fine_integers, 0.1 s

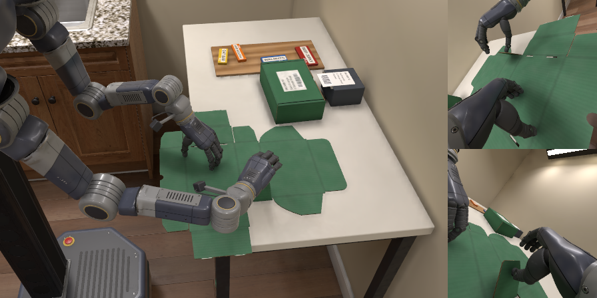R 656 -145 81, 40 53 -74, 45 59 67, 51, tips 14 13 124, 21 79 125, 4 79 125, -12 80 122, -28 81 109. L 491 -20 20, -5 4 -100, -82 57 7, 79, tips 15 1 125, 21 -94 126, 4 -93 125, -13 -95 122, -28 -96 107. Base. Camera 456 -930 973, 9 70 -71, 99 -12 0
65564,-14479,8076,8752,25937,9987,5060,1430,1336,12420,2097,7910,12518,396,7883,12517,-1240,8036,12168,-2763,8138,10924,49130,-1978,2009,14332,-27615,-937,7941,1540,88,12468,2077,-9380,12561,396,-9327,12482,-1268,-9482,12180,-2776,-9569,10666,0,0,0

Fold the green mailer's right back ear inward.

65671,-11993,6099,8757,25921,10029,4824,1630,1636,12520,2093,7971,12528,399,7901,12521,-1235,8018,12165,-2761,8135,10927,48897,-1741,958,14230,-27422,-1470,8326,1571,30,12449,2007,-9634,12558,405,-9830,12659,-1266,-9498,12178,-2742,-9508,10642,5,-1,0
